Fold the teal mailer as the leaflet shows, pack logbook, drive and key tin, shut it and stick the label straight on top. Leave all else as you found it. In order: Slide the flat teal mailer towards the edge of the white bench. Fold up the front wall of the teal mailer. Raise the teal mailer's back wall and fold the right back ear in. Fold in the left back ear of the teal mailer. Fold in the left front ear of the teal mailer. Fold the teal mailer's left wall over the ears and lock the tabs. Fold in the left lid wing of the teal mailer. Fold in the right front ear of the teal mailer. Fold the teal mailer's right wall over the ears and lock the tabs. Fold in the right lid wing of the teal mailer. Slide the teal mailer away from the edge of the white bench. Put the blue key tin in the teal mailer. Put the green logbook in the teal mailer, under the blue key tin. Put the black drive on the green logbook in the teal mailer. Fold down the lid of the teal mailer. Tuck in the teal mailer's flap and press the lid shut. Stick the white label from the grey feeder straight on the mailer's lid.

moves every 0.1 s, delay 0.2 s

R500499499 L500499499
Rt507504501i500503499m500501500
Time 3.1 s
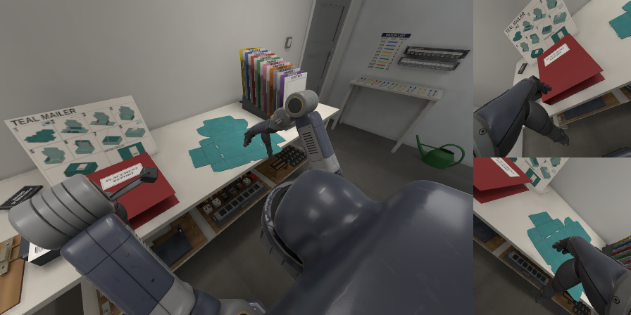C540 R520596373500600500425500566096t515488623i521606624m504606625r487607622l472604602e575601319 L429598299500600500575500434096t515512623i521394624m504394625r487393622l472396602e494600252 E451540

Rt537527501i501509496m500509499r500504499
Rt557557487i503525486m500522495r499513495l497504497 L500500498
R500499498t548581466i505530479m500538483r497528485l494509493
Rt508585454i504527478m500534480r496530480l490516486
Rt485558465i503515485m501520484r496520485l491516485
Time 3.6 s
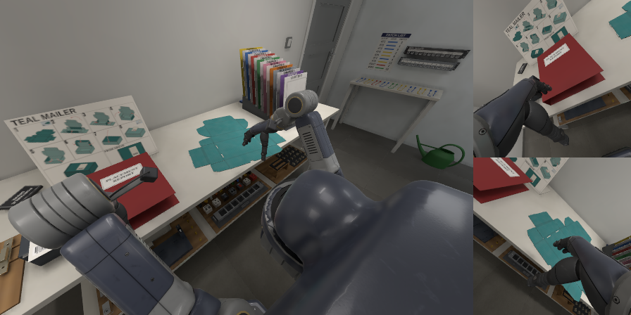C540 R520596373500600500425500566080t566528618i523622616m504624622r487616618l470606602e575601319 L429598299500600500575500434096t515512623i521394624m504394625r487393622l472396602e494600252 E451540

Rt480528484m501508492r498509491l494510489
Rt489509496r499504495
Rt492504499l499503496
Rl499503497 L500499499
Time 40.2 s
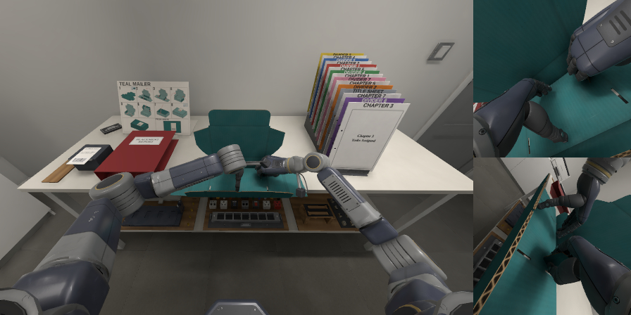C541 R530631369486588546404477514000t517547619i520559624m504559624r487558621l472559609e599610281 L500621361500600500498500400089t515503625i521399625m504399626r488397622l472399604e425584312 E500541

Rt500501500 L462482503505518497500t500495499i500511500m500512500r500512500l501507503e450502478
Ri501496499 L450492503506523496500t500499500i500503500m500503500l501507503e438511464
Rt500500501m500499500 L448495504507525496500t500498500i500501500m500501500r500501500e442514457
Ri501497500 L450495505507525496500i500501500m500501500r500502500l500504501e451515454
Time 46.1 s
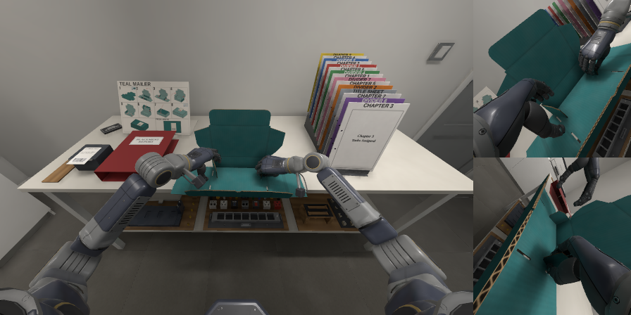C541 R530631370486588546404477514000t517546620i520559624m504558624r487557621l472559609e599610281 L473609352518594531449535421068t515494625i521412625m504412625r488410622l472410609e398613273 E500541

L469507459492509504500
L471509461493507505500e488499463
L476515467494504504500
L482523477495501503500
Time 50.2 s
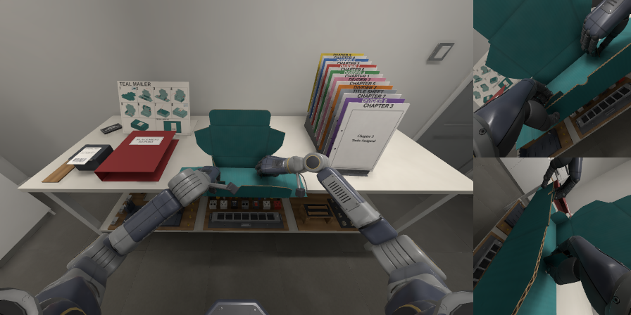C541 R530631370486588546404477514000t517546620i520559624m504558624r487557621l472559609e599610281 L479620345502598517488517402020t515469623i520429625m504438625r488435622l472433610e413615288 E500541

L482485505504515497500t500512501i500490500m500486500r500489500l500488500
L474496505505522495500t500521501i500483500m500481500r500481500l500482499
L469502505506526495500t500525501i501482501m500477501r500483501l500480497
L467504505507526494500t500518500i501488500m500483500r500485499
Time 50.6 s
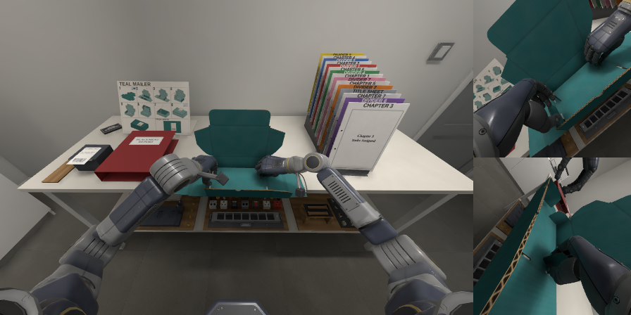C541 R530631370486588546404477514000t517546620i520559624m504558624r487557621l472559609e598610281 L474610347508598521473522406039t515477624i520420625m504427625r488425622l472422610e405614281 E500541

L467505504507526494500i500497500m500491500r500492499
L466505504507527494500i500501500
L465505503507527495500i500502500
L465504502507527495500t500501500
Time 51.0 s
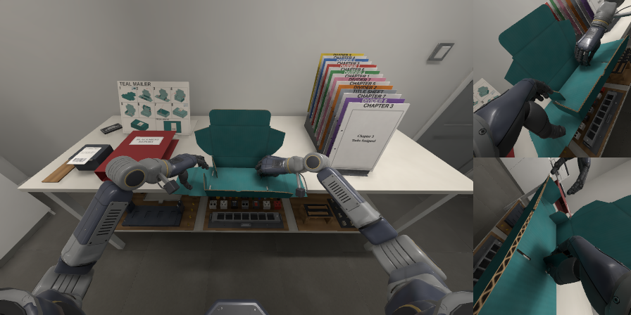C541 R530631370486588546404477514000t517546620i520559624m504558624r487557621l472559609e599610281 L460611348526594524441534427077t515498624i521405626m504407625r488407622l472405607e399619265 E500541

L466506502507527494500
L467510502506526494500
L471517502506524494500
L478533503505519492500
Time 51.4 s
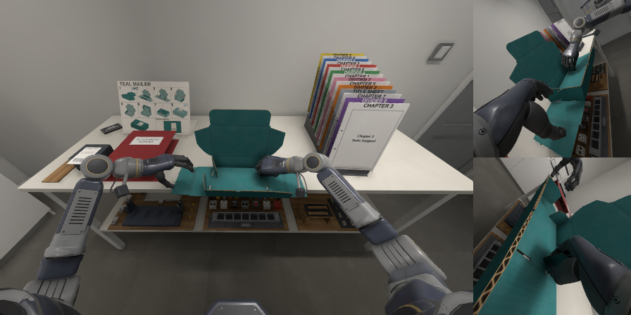C541 R530631370486588546404477514000t517546620i520559624m504558624r487557621l472559609e599610281 L445613349543588520422547459078t515500624i521407626m504407625r488406621l472405607e397616265 E500541

L487545504503514491500e507502509
L497544503502510493500
L506533503501507495500
L521517502
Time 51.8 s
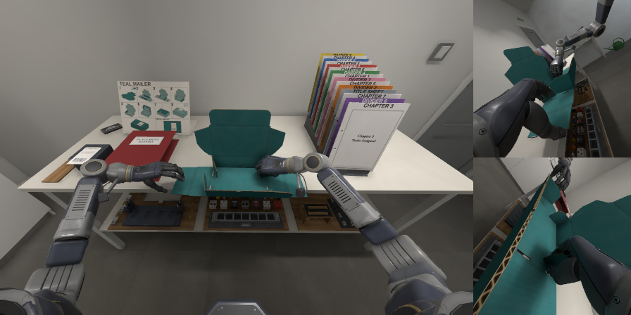C541 R530631370486588546404477514000t517546620i520559624m504558624r487557621l472559609e599610281 L437627349558581512421559483078t515500624i521407626m504407625r488406621l472405607e400616270 E500541

L528499501500501501500
L520474500499500505500
L511456501499500507500e487485506
L514451501499500508500
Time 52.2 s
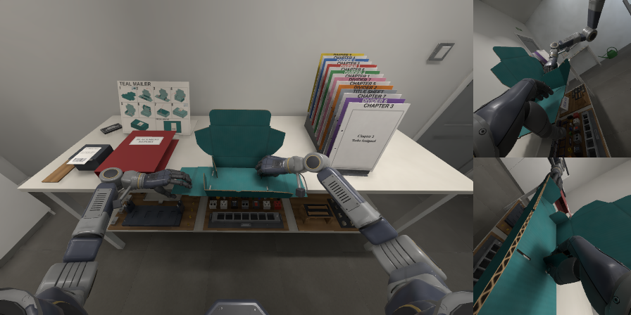C541 R530631370486588546404477514000t517546620i520559624m504558624r487557621l472559609e599610281 L445631349560579510422561488079t514501624i521407626m504407625r488406621l472405607e402618271 E500541

L521454501498500508500t501498501
L530457501498500508500
L537462501499499508500t501498500e495478521
L543469501499500509500t501497500
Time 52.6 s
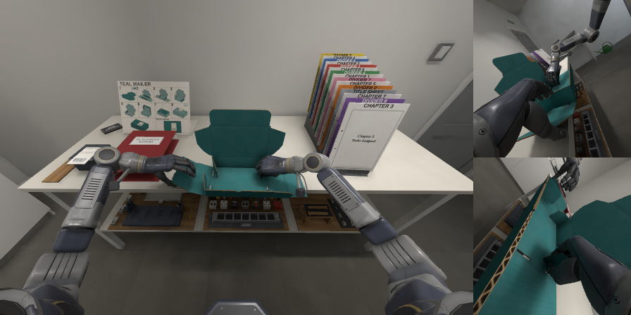C541 R530631370486588546404477514000t517546620i520559624m504558624r487557621l472559609e599610281 L452611349550586508415550487079t515501624i521407626m504407625r488406621l472405607e398609278 E500541

L541476501498500508500t500501500i500505500m500506500r500506500l501510502
L524486501499500507500t500499500i500501500m500503500l501508503
L500495501499501506500t500493501i500501500m500501500l500502501
L474501502499502504500t501482502i500503501m500499500
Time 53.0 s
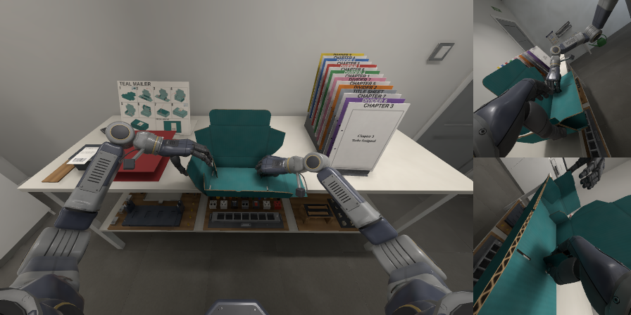C541 R530631370486588546404477514000t517546620i520559624m504558624r487557621l472559609e599610281 L468598349538592506409539486080t515505624i521410626m504410625r488410621l472411608e397600287 E500541

L453504502500503503500t501477501i500507501m500502500e487491491
L445505502500503504500e485489489
L445505502499503504500t500489498i500506499m500505499r500503500l500502500e487489491
L446505502499503504500t500490497i500509498m500509499r500505500l500505500e489488494
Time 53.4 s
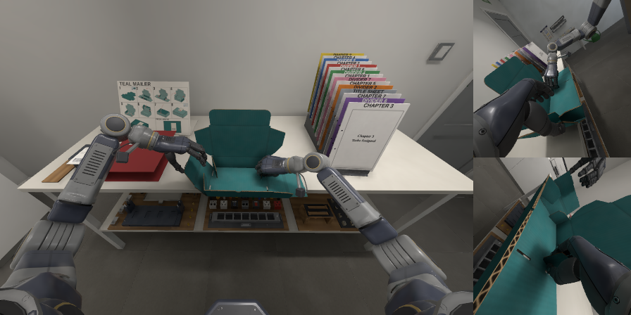C541 R530631370486588546404477514000t517546620i520559624m504558624r487557621l472559609e599610281 L454599349532595505406532489058t516486625i521414627m504411625r488412621l472410609e393596284 E500541

L447508503499503504500t499508500i500501499m500505500l500503500e490487495
L454515504499502504500l500502500
L464525505499501505500
L476538506500501506500
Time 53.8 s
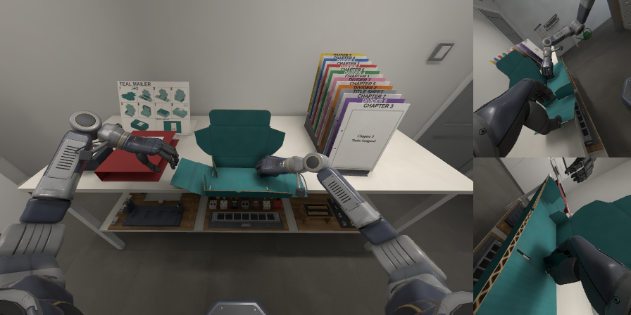C541 R530631370486588546404477514000t517546620i520559624m504558624r487557621l472559609e599610281 L431602350527596503404527492048t515482624i521420625m504418625r488417621l472414609e389592282 E500541

L488548506500500506500
L501550506499500505500e505514496
L508542504499500504500
L507523502
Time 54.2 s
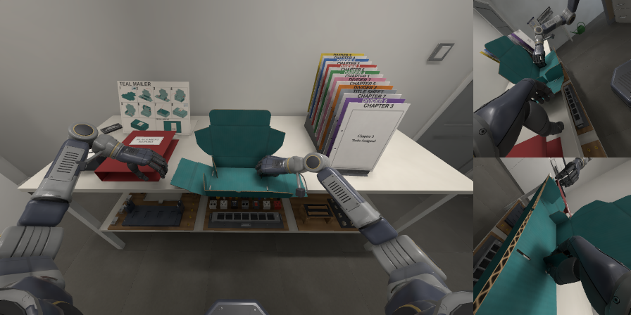C541 R530631370486588546404477514000t517546620i520559624m504558624r487557621l472559609e599610281 L421619352520598502402520493055t515488625i521418625m504418625r488417621l472415609e390596281 E500541

L503507501
Lm500498500
hold
L506496501500500499500m500497500
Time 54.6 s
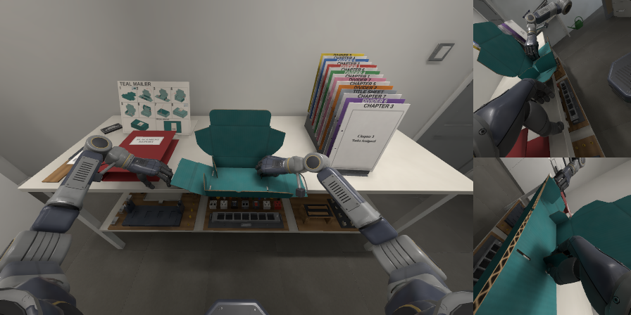C541 R530631370486588546404477514000t517546620i520559624m504558624r487557621l472559609e599610281 L423628352518598501402518493055t515488625i521418625m504419625r488417621l472415609e391598281 E500541

L517485501501500495500
L528474501501500491500t500502499i500498500m500494500r500498500l500498500
L534470500500499488500
L535470499501496487500t500504500i500496500m500493500r500497500l500497500
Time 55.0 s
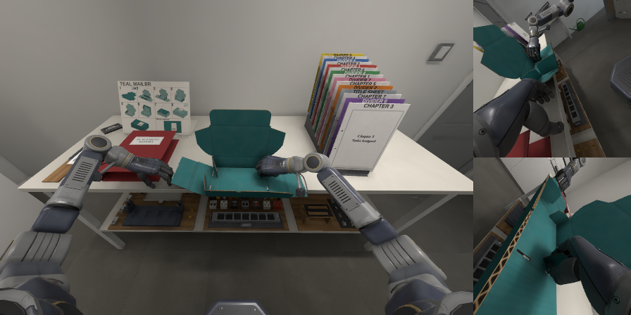C541 R530631370486588546404477515000t517546620i520558624m504558624r487557621l472559609e599610281 L427623353524597503403524493055t515489625i521418625m504418625r488417621l472415609e393599281 E500541

L537474496501491489500e503516488
L540479494501486492500t501504500i500496500m500494500r500496500l501499501e502519482
L545486493501484496500r500497500
L544492493500482499500t500499500i500501500m500499500r500502500l500502500
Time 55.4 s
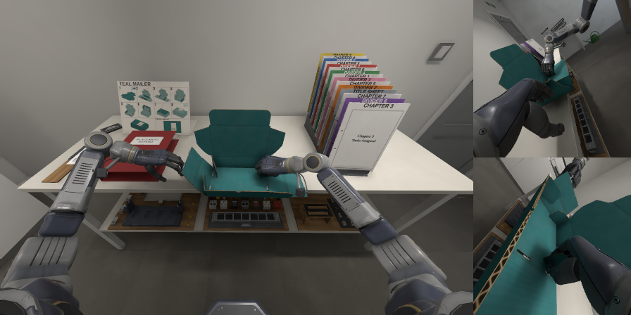C541 R530631370486588546404477514000t517546620i520559624m504558624r487557621l473559609e599610281 L443611351539592507410540484065t514493624i521414625m504411625r488414621l472411609e394606277 E500541

L540498492498480502500t500493500i500504500m500497500l500502500
L535501492498478504500t500497500i500498500m500496500
L530503493497476505500i501494500m500492500
L527505493497475505500t500504500i502487500m500488500r500498500l500497500e501507490
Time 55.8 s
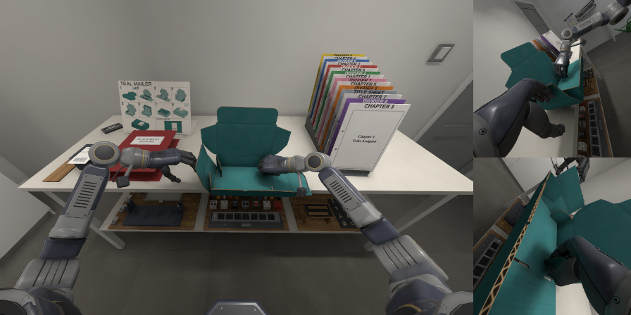C541 R533631371488587547404478516001t512539622i520554623m504557624r487556621l473558609e600609281 L457608348537591519420542457053t515490624i520423625m504422625r488414621l473413609e397614268 E500541

L518507493501473502500t500506500i502485499m500490500r500495500l501498500e508512485
L510506491505473498500i501488499m500496500l500498500e519525477
L509505491506474496500i501491499l500498499e531531478
L510505493506475496500t500502500i500493499r500498500l500497499
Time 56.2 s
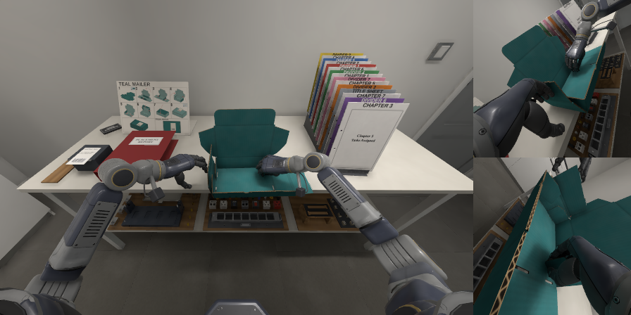C541 R530631370487588547404477515001t510540622i520556623m504557624r487556621l473558609e598610281 L465609344525591532442541429069t515494624i521410625m504410625r488411622l473411609e400622260 E500541

L511505495506476497500i500496499
L511506497506477498500i500498500l499497499
L511506498506478499500
L510507499505481499500t500498500i500502501r500502500l500502501
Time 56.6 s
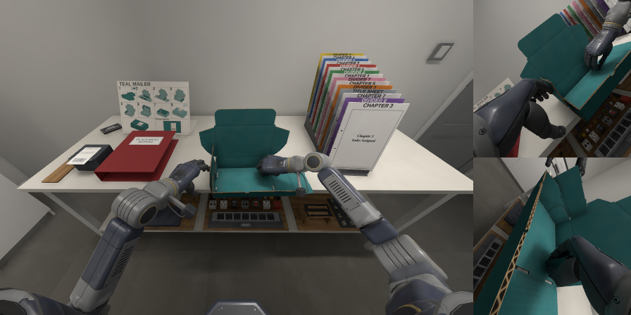C541 R531631370487588547404477515001t510540622i520556623m504557624r487556621l473558609e599609281 L469610342516586549474551418075t515497624i521405624m504410625r488409622l473408608e420635252 E500541

L506507501504490500500t500494500i500506501m500502500
L503505504504499500500t500490500i500508501r500504500l500503501e519504481
L501504505504502500500t500489500i500509501m500503500e505501485
L501504504504503500500t500493500i501507500m500503500r500504500l500504500e492498491
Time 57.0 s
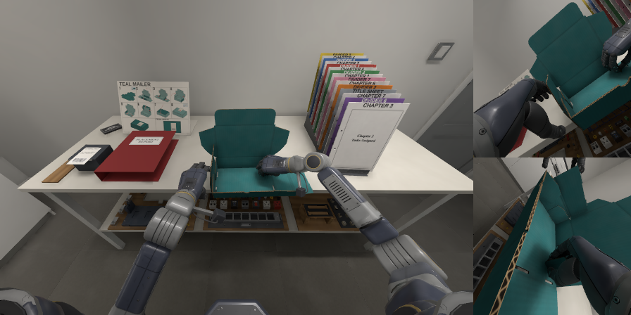C541 R531631370487587547404477515001t510540622i520556623m504557624r487556621l473558609e598609281 L472611342506581558493559419069t515493624i520408625m504411625r488411622l473410609e435639243 E500541

L501503504505503500500t500492500i501508500m500505500r500503500e479496496
L501504504505504500500t500496500m500505500r500504500l500504500e472494498
L502505504505504499500t500493499i501507499m500506499r500503500l500502500e473493498
L502504503505504499500t500496499m500505499r500504500l500503500
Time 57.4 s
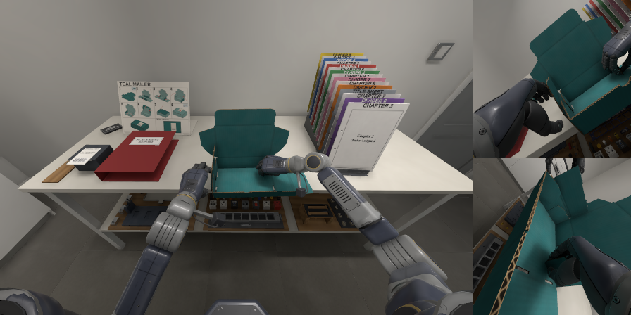C541 R531631370487587547404477515001t510540622i520556623m504557624r487556621l473558609e598610281 L473612343508576564490565425052t515482624i520416626m504415625r488415622l473414609e428638241 E500541

L502503503505504499500t500505500i501503500m500503500r500503500
L502504503503506499500r500503500l500502500
L502505503497511501500t500505501i501502501m500501501
L502504504492515503500
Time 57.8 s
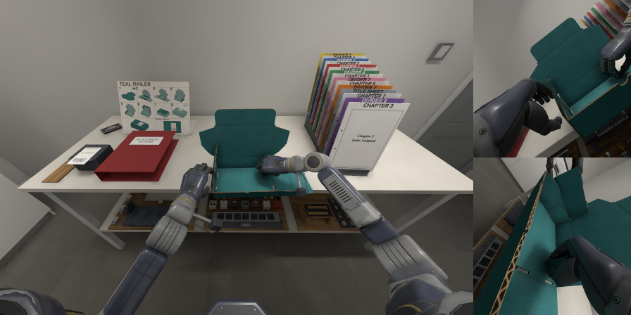C541 R531631370487588547404478515001t510540622i520556623m504557624r487556621l473558609e599609281 L474613345514571569487571431046t515482624i520420625m504421625r488419622l473418609e419634239 E500541

L504503504491517503500i501503500
L505504504490516504500t500499500i501501500r500501500l500501500
L506504504488513506500t500494499i501503499m500501499e458459541
L506505504487511507500t501490498i501506499m500503499e467458542
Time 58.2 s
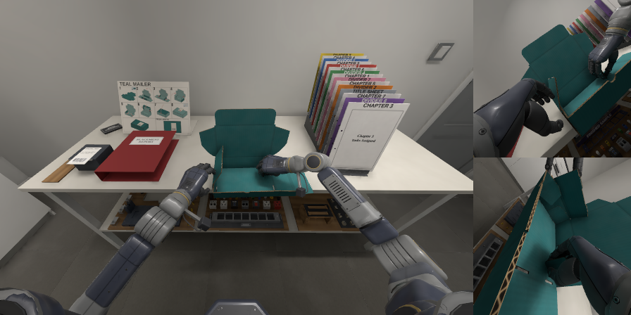C541 R531631371487587547404478515002t510540622i520555623m504557624r487556621l473558609e599609281 L475614345525578558469563429049t515485625i520419626m504422625r488421622l473419609e401624251 E500541

L506505504487510507500t501489499i501507500
L506506503487509509500t500505501i501504501m500500501
L506508502488507515500i502504500
L505511501490504521500i502504500
